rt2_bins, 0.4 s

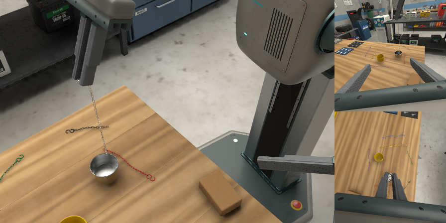R 625 26 331, 40 7 -91, 18 -98 0, 13. L 478 357 254, 53 -75 -41, -81 -58 1, 128. Camera 746 523 761, -35 -58 -74, -85 52 0

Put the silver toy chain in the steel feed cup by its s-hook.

0 130 129 112 128 128 128 234 128 128 128 128 128 128 0
